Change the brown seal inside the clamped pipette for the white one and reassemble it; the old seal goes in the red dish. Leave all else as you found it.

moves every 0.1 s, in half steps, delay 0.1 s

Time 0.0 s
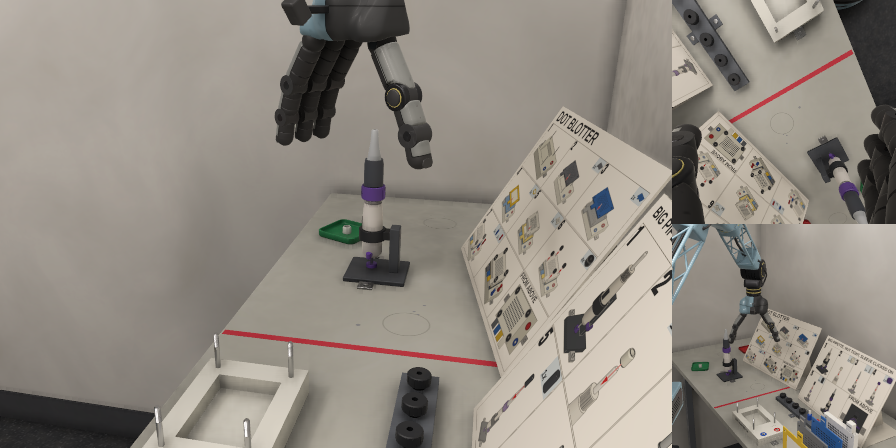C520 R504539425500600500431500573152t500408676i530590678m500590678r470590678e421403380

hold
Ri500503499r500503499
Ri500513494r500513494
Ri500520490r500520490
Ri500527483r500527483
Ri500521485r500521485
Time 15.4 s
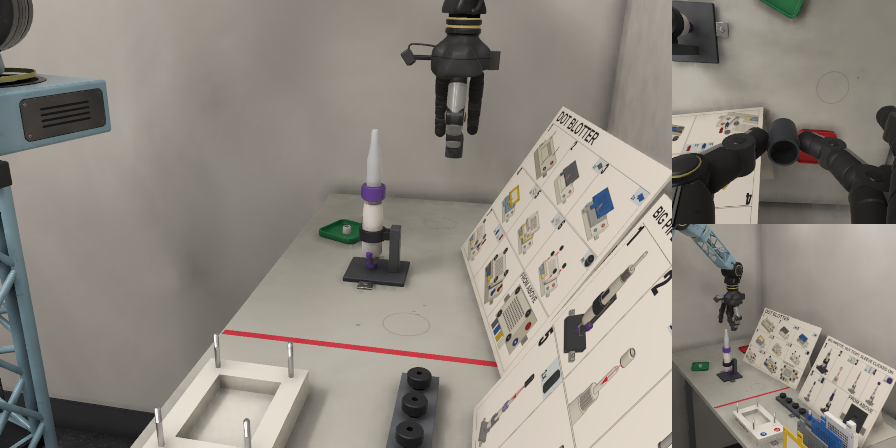C520 R552569523499600500523500597025t500474675i530594677m500523678r470607671e466424500

R499614499
R500612500
R500606500
R500594500
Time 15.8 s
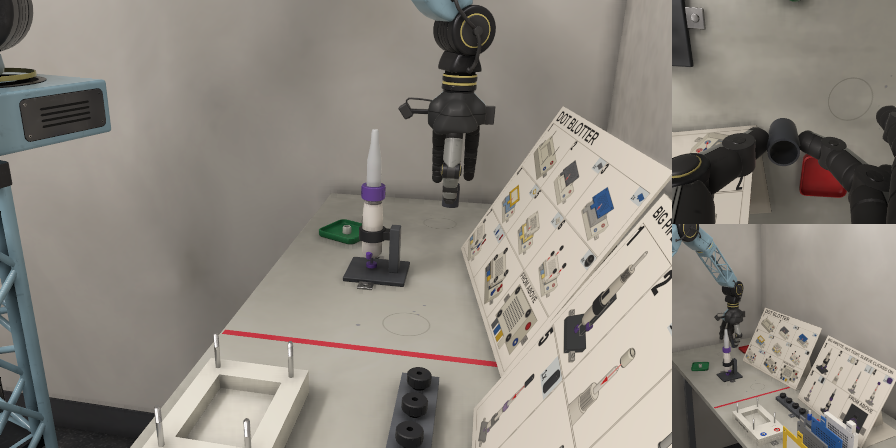C520 R553589523499600500523500597025t500474675i530594677m500523678r470607671e475436502

R497574500
R497552500
R500530500
R500516500t500507498m500488496
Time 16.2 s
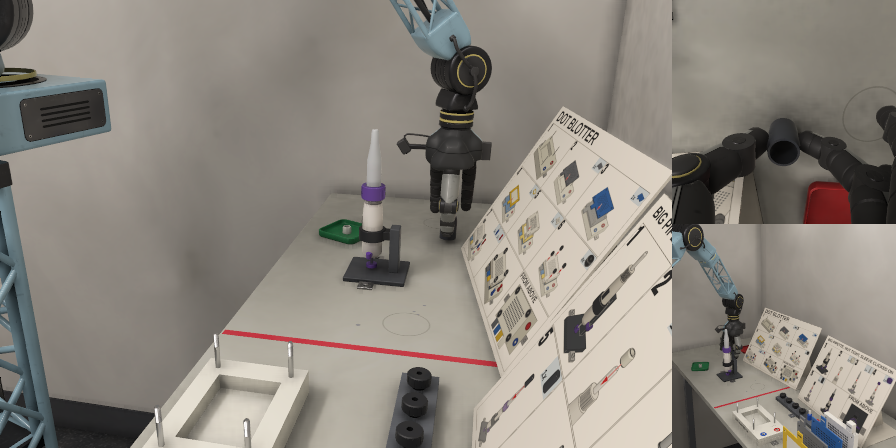C520 R552601523499600500523500597025t500474675i530594677m500523678r470607671e480444503

R500506500t500504499m500493498
Ri500502499r500502499
Rm500492498
Ri500502499m500493498
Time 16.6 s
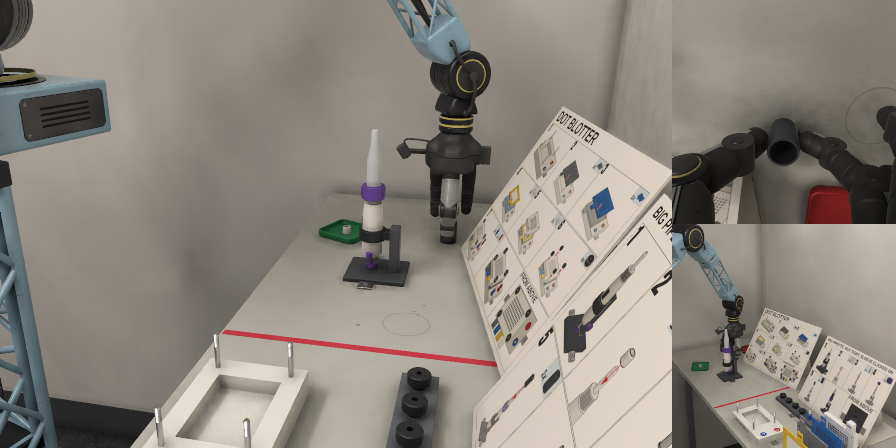C520 R552602523500600500523500597026t500473675i530595676m500523678r470608670e480444503

Ri500502499
Rt500502499i500501500m500496499
Rt500499500i500499500m500499500r500499500
Rm500501500
R500500500
Rt500499500m500501500r500500501
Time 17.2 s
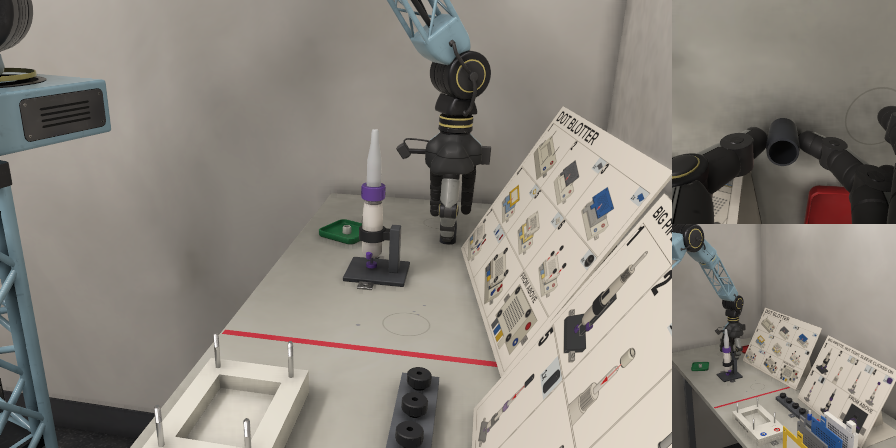C520 R552602523500600500523500597029t500472675i530595676m500525678r470607670e480444503

Rm500501500r500501500
R500498500t500494500i500502499m500505500
R500496500t500491500i500513493m500510499r500509494
R500480500i500517491r500508494
R500454500i500521487m500506500r500506496
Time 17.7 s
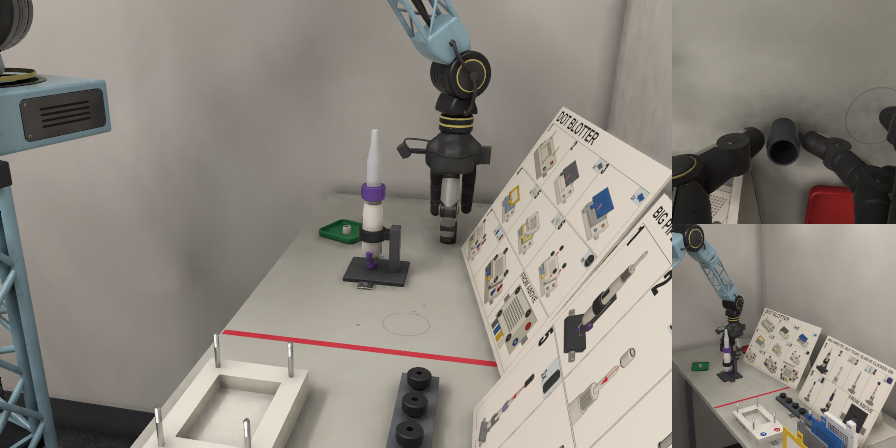C520 R552601523500600500523500597045t500465675i530606670m500533678r470613667e479443503

R500422500i500517489r500505496
R499398501i500511491r500505496
R497386500i500506495r500508494
R500380500i500504497r500508493
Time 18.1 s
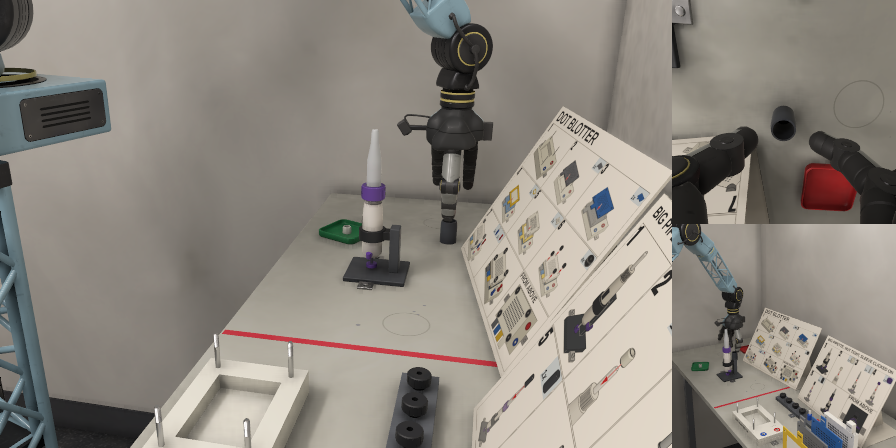C520 R552585523500600500523500597049t500463675i530621660m500535678r470618663e472432501

R500380500500510500500
R500380500500524500500
R497382497499536501500
R496382496499542501500r500504497
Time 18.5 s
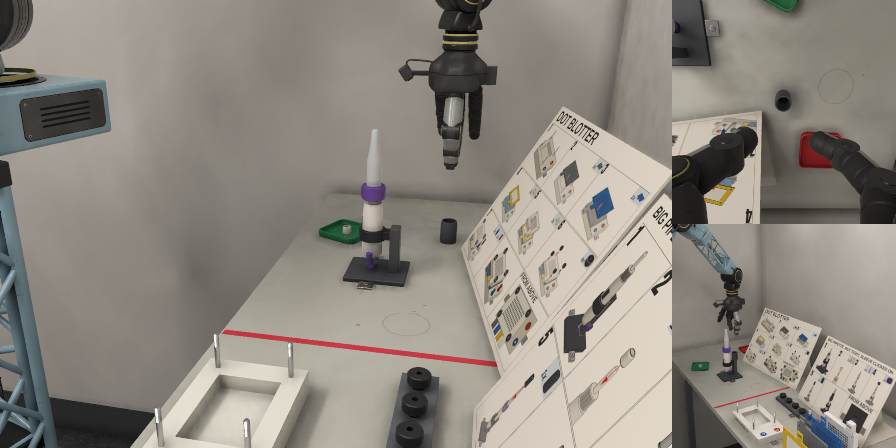C520 R552561523501600501533499594049t500463675i530625657m500535678r470622660e462419500

R483390483499542501500
R462404464501542501500r500502498
R440428444501542501500
R424454429499542501500
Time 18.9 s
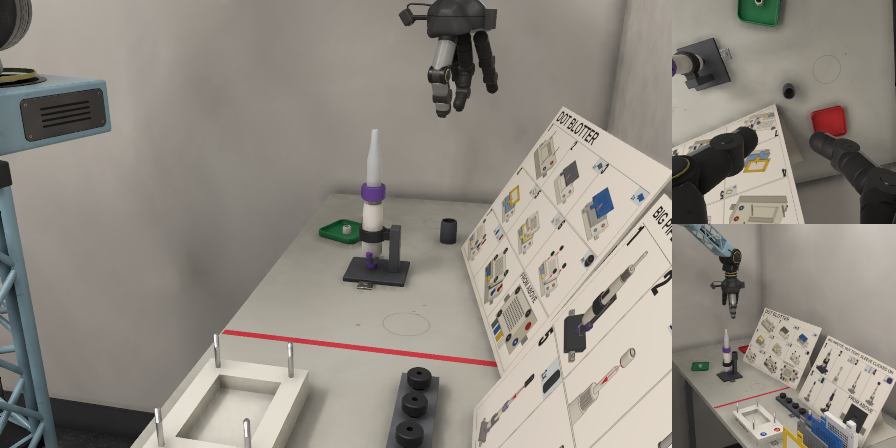C520 R547540518501600501559499580049t500463675i530625657m500535678r470625657e449407498

R416478423499542501500
R414492419499542501500
R414500416500542503500
R414504419500540503500
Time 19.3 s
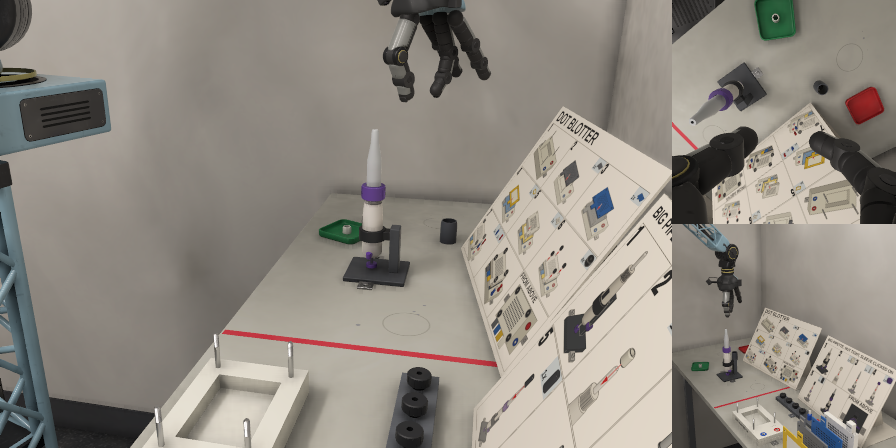C520 R530535502501600500581499559049t500463675i530625657m500535678r470625657e435397493

R420524427499540501500
R434552439499540501500
R457584459499540501500
R480606480499542501500
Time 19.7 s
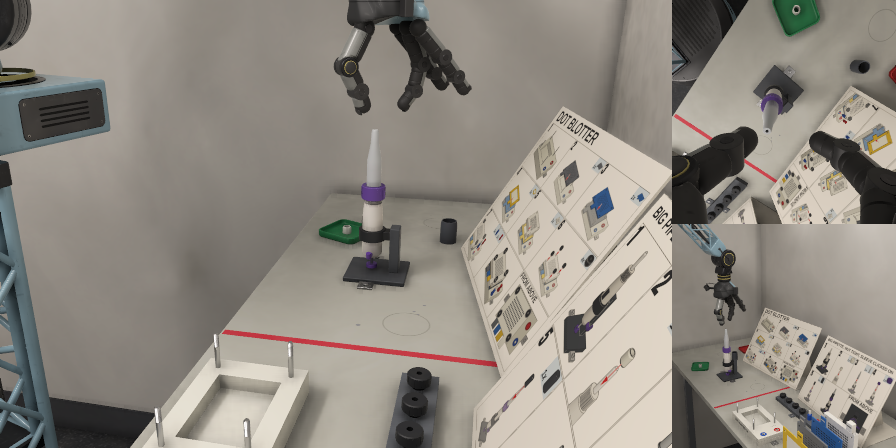C520 R515542488500600500594499534049t500463675i530625657m500535678r470625657e432394491

R494612497499542501500
R500606503500542500500
R501588501500540500500
R500566500500540500500
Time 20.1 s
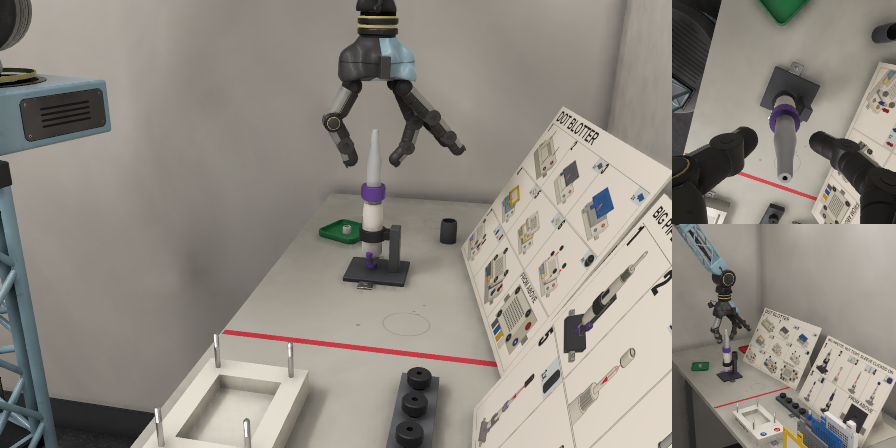C520 R514564487500600500600500505049t500463675i530625657m500535678r470625657e445404496

R500540500500554500500
R500518500499580499500
R499504501499598499500
R500498503499606499500
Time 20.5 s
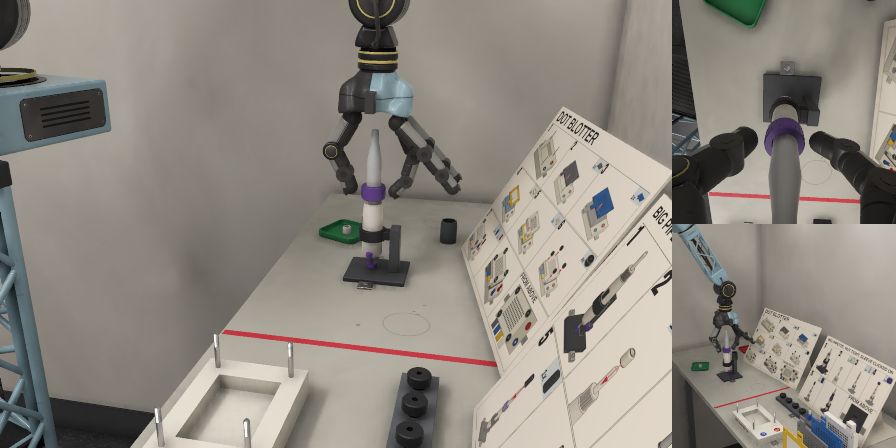C520 R514571487500600500592500460049t500463675i530625657m500535678r470625657e449408503

R500500503500606500500
R501500501500606500500
R500500500500606500500
R500500500500606500500
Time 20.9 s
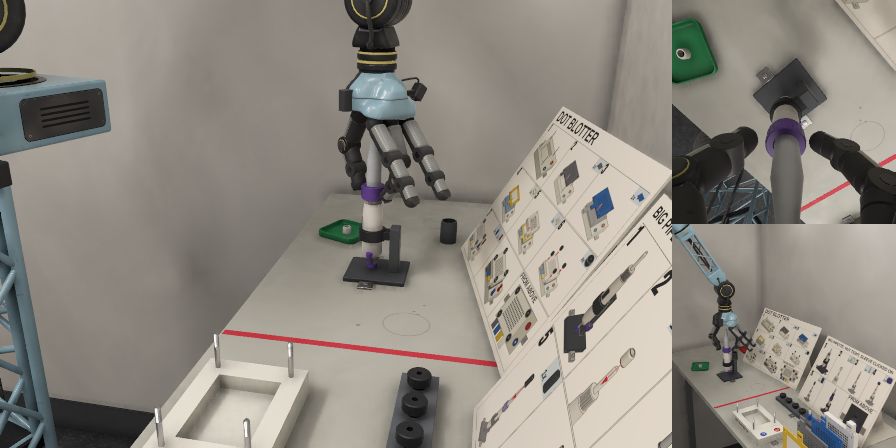C520 R514571487500600500531500405049t500463675i530625657m500535678r470625657e448410513

R499500501500606500500
R501500501499606501500
R499500501499604501500
R500502500499602501500
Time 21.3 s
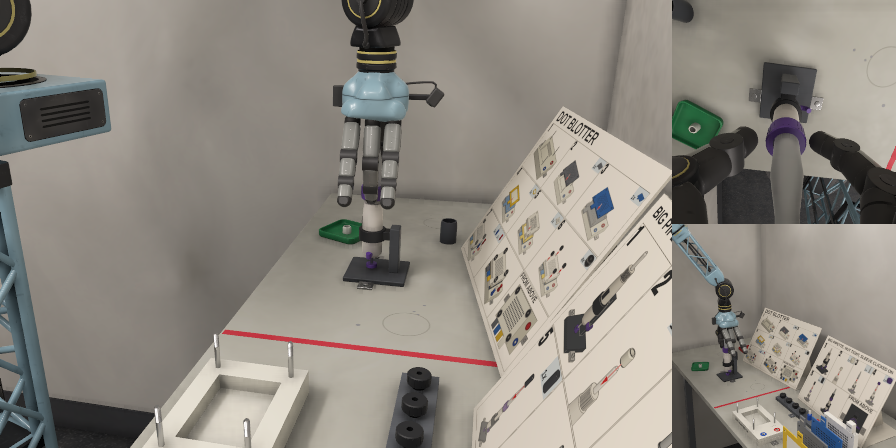C520 R514571487500600500466500406049t500463675i530625657m500535678r470625657e447415525

R500500500499602501500
R501500501500602500500
R500500503500600500500
R499500499499598501500
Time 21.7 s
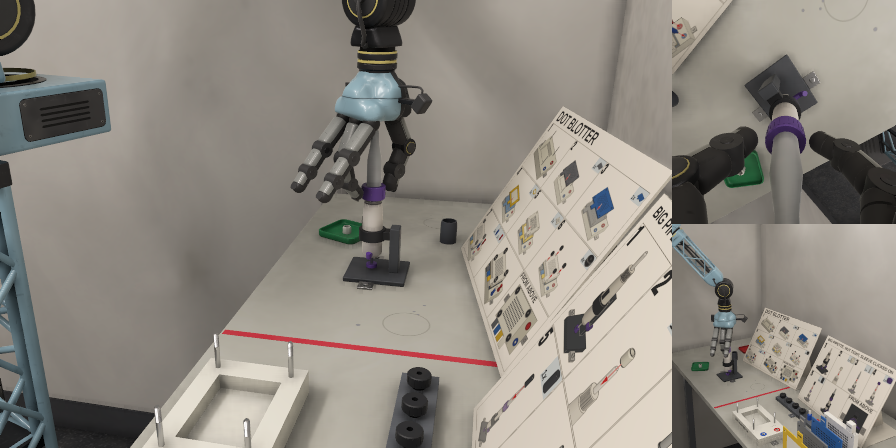C520 R514571487500600500408500460049t500463675i530625657m500535678r470625657e447420535

R499500499499588501500
R500502500500554500500
R500500500500520500500
hold
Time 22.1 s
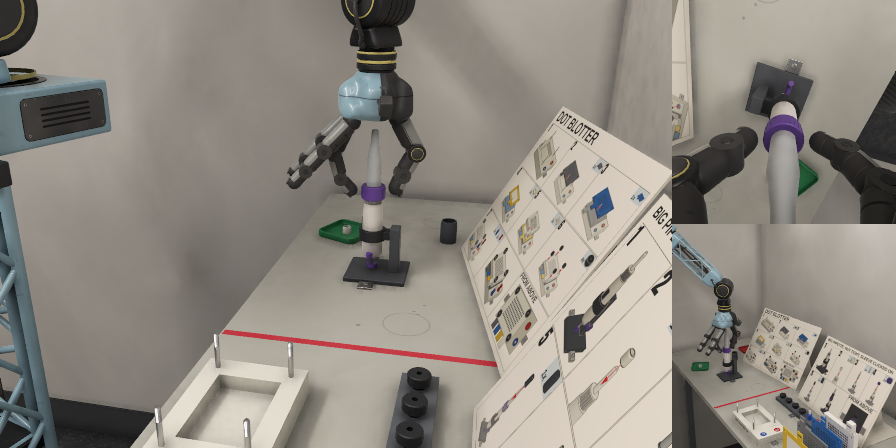C520 R514571487500600500400500501049t500463675i530625657m500535678r470625657e447425541

hold
R500502500m500499500
R501504499t500503500m500496500
R503506500t500507500m500493500
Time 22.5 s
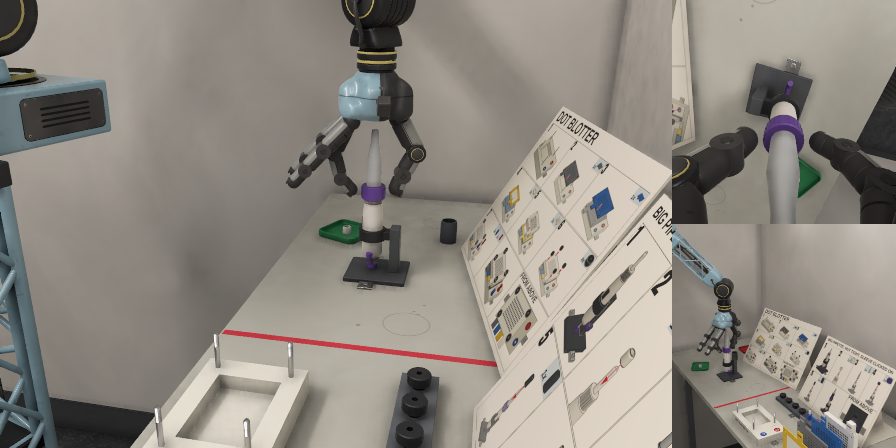C520 R514571487500600500400500500049t500463675i530625657m500535678r470625657e447425541

R503504500t500510500m500490500
Rt500511500m500495500
Rt500501500m500496499r500499501
Rt500507497i500497502m500482494r500495504
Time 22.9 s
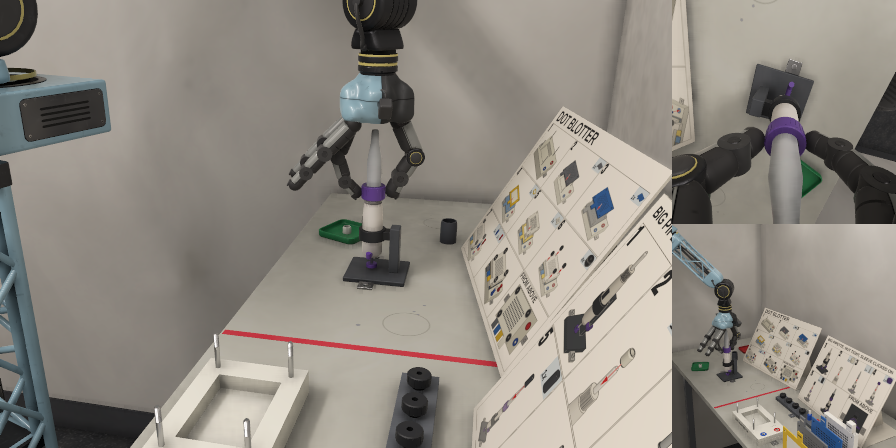C520 R514572487500600500400500500035t500471676i530625657m500529679r470625657e447425541

Rt500517493i500494505m500467486r500493506
Rt500525490i500493506m500458480r500493506
Ri500492506r500492506
R500498500500494500500t500526490i500492506m500458480r500492506
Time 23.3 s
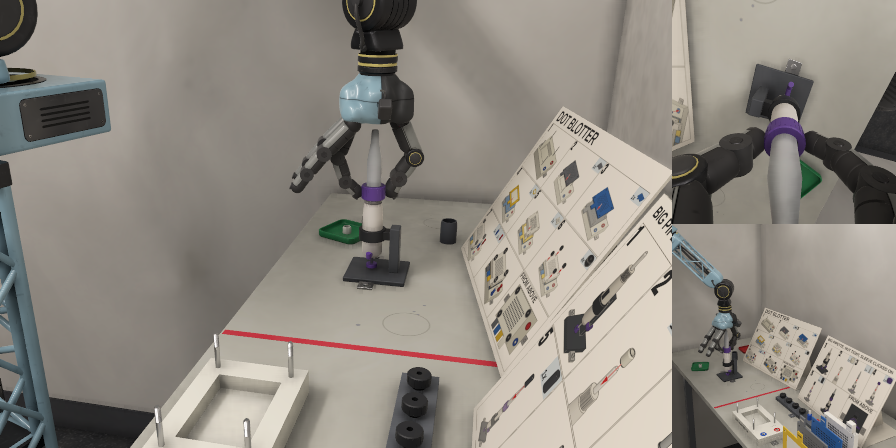C520 R514572487500600500400500500031t500472675i530619662m500527677r470618663e447425541

R501498499501462499500i500492506r500492506
R501498499501426499500i500492505r500492505
R501498499501404499500i500492505r500492505
R501498499499398499500i500492505r500493504
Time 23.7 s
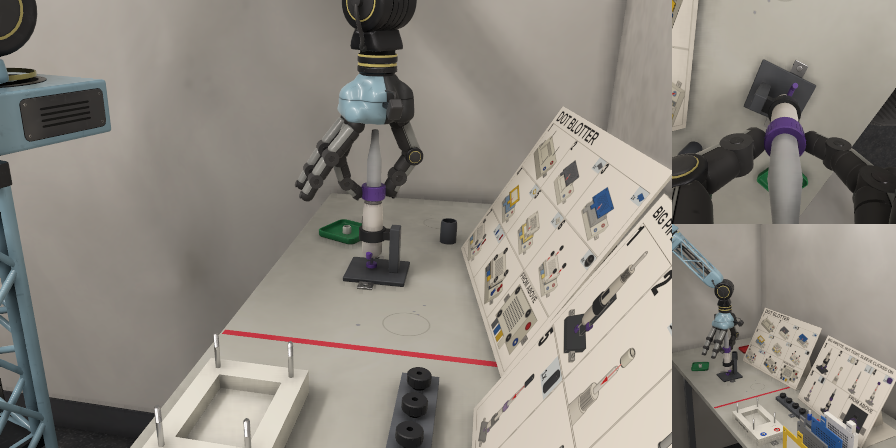C520 R514572487500600500405500468031t500472675i530608670m500527677r470607670e448421535

R501496499500396497500i500492505r500493504
R503496500501394499500
R504496499501394499500i500497501r500495502
R504496499501392499500
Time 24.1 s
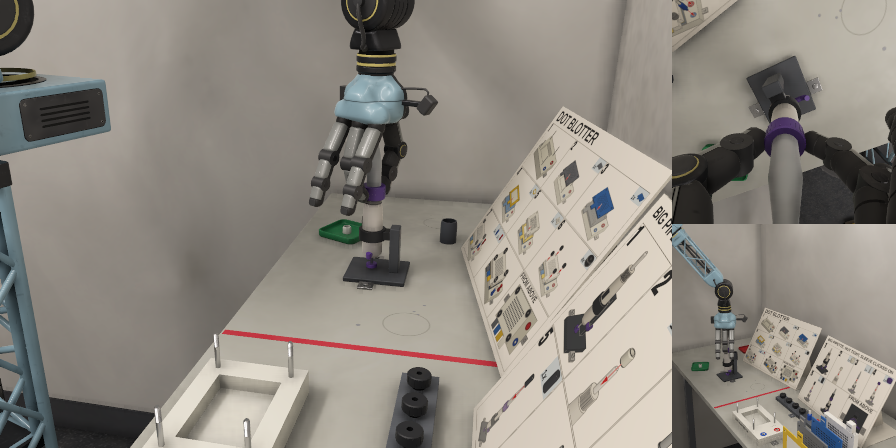C520 R514572487499600500451500413031t500472675i530600675m500527677r470600674e448415524

R506494500500392497500i500499500r500497501
R506494500501390499500i500497501r500497501
R506494500501390499500i500496502
R506494500501388499500
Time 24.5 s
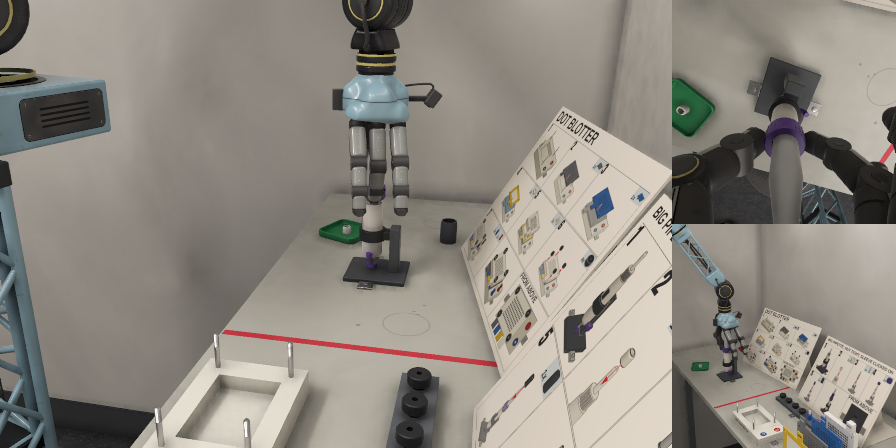C520 R514572487499600499524500403031t500472675i530597675m500527678r470596676e449411513

R504494501501388499500
R506492503501386499500
R506492503501386499500
R506492503501386499500
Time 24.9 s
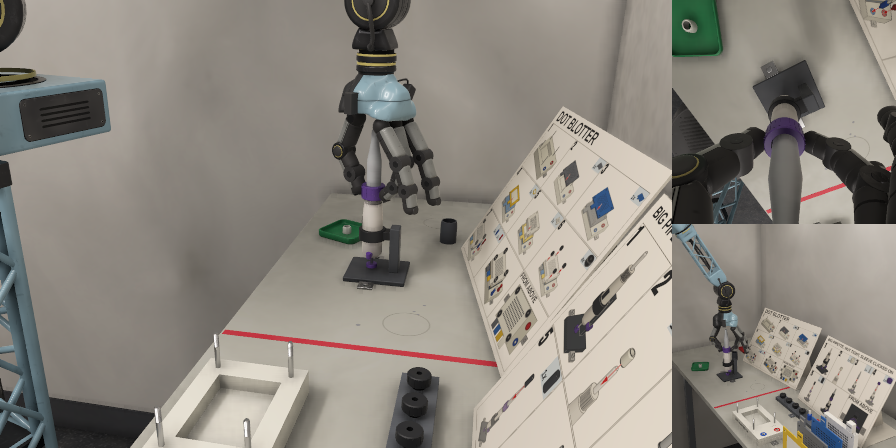C520 R514572486500600499590500457031t500472675i530595676m500526678r470595676e449408502

R503492503503384500500
R503492503501382501500
R503492503500382500500
R500492503501382499500
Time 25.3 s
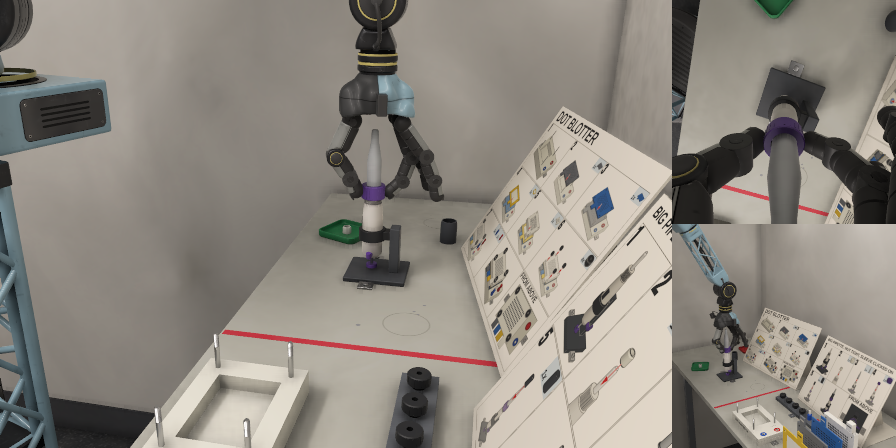C520 R514572486500600500596500526031t500471675i530595676m500526678r470595676e450406491

R500492503501382499500
R499492501501382501500
R499492501500382500500
R497492500500382500500
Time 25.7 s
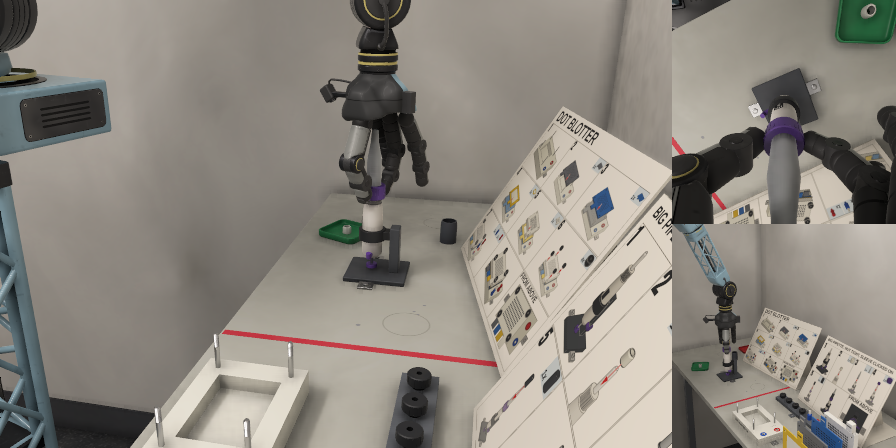C520 R515572487500600500546500589031t500471675i530595676m500526678r470595676e450406480

R499492499500382500500
R499494499500384500500
R497492497500384500500
R499492496500386500500
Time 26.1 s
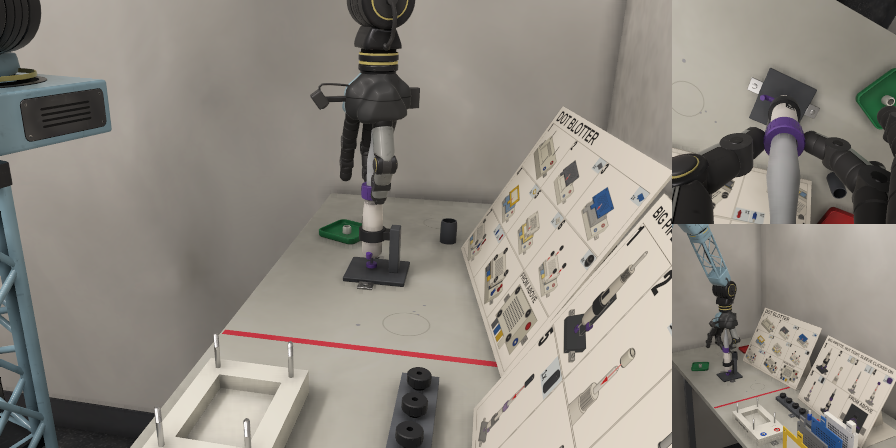C520 R515572487500600500466500594031t500472675i530595676m500526678r470595676e451407469

R499494496499386501500
R500492494499388501500
R499492493500388500500
R500492492500390500500
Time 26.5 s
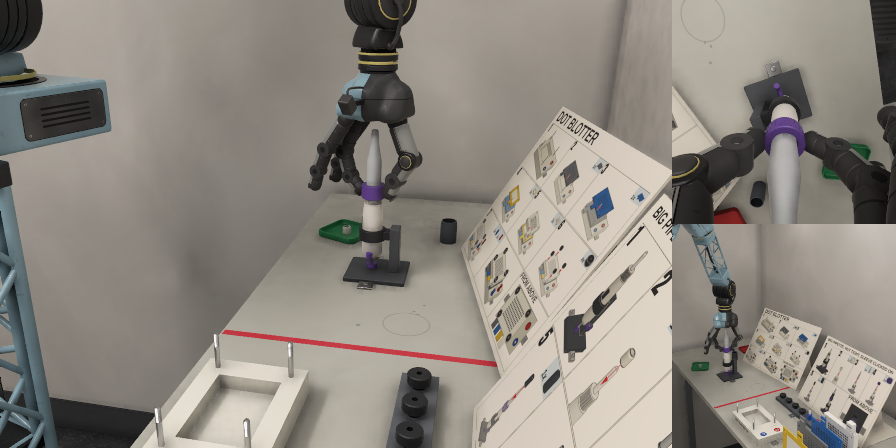C520 R514572488500600500409500541031t500472675i530595676m500527678r470595676e452409458

R500494492500390500500
R501494493500406500500
R503492492500446500500
R503492492500482500500
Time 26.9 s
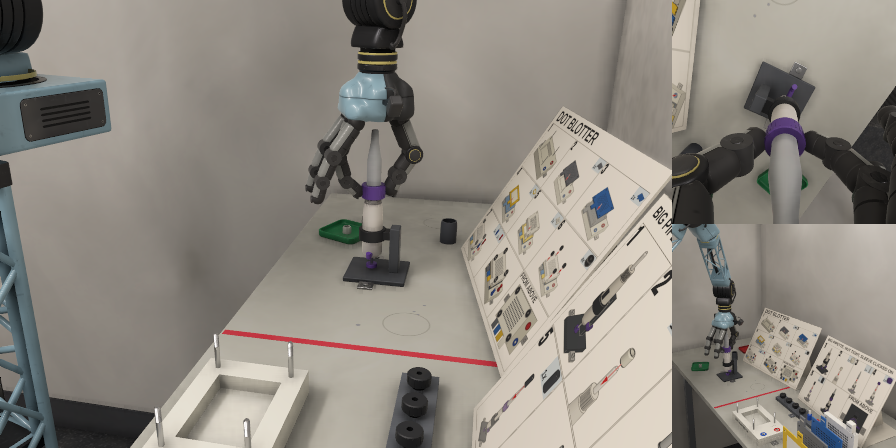C520 R514572488500600500404500472031t500472675i530595676m500527678r470595676e452413449

hold
hold
R503494492t500522491m500463484
R503496492t500510497m500484495
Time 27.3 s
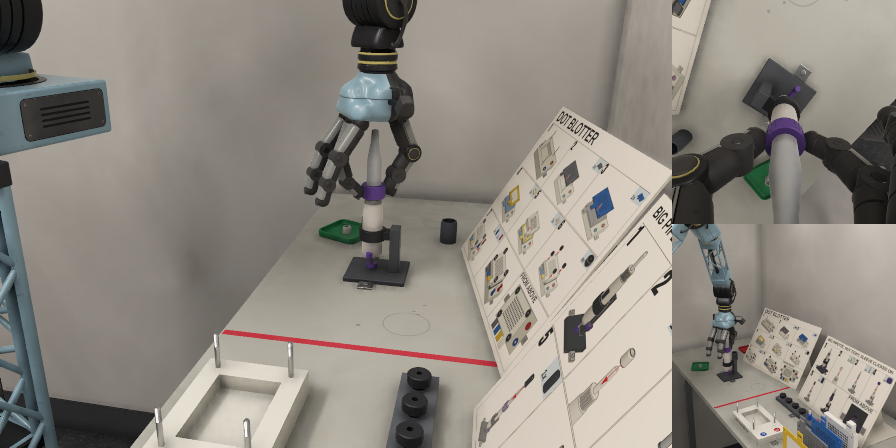C520 R514572488499600500405499468031t500472675i530595676m500527678r470595676e452413448

Rt500499500m500499500
Rm500500499
Rt500499500m500500499
R500500497500508500500t500499500
R499500499500544500500t500498500m500501500
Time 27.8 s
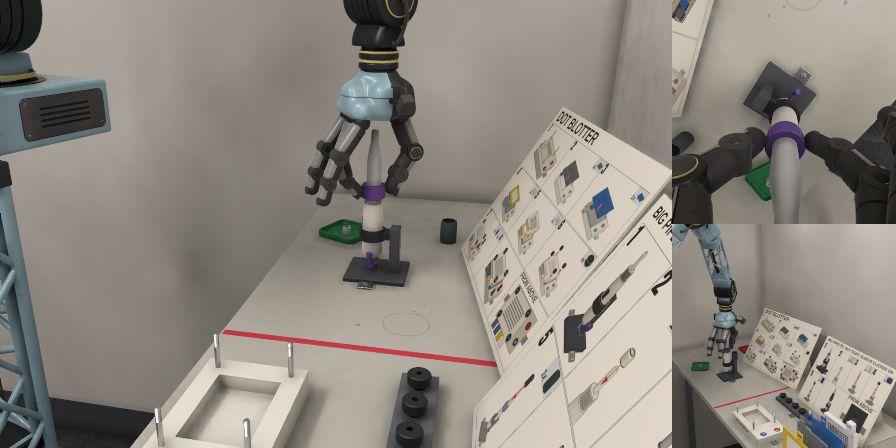C520 R514571487500600500405500469036t500470675i530595676m500530678r470595676e452412448

R499500499499584499500t500495500m500503500
R499500504499608499500m500504500
R499498504500612500500t500498500m500502500
R500498500500612500500i500508496m500501500r500508496
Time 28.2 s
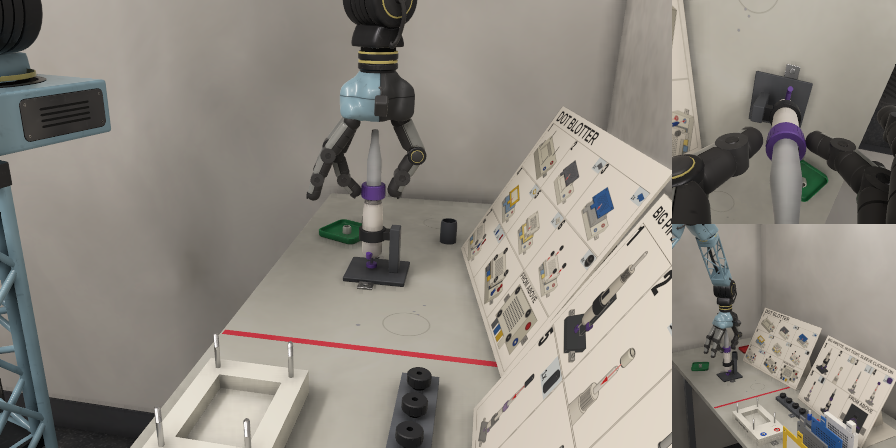C520 R514571487500600500404500526043t500466676i530595676m500533678r470595676e451409458

R500498497500612500500i500517491r500519490
R499500501500612500500t500499500i500517490r500520488
R500500503500614500500i500515490r500516489
R500500500500616500500i500512491r500511491
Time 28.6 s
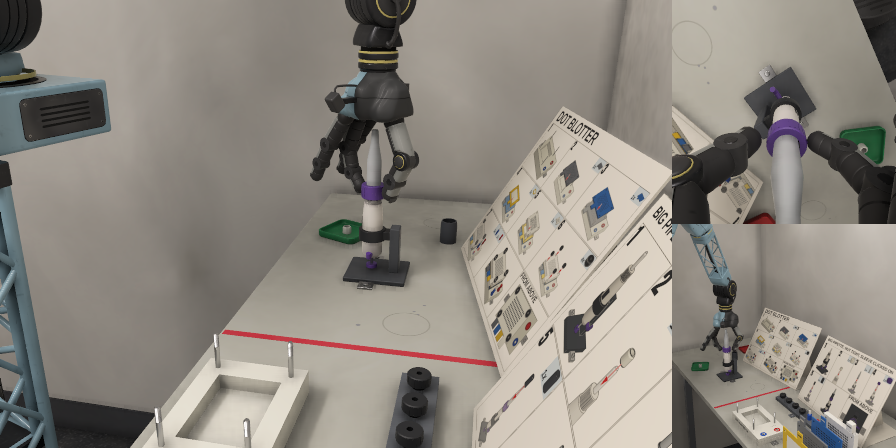C520 R514571487500600501451500587044t500466676i530611668m500533678r470613666e451407469

R500498500499616501500i500510492r500508494
R499500501499616501500i500507494r500505496
R500500503500616500500r500503498
R499500501499616499500
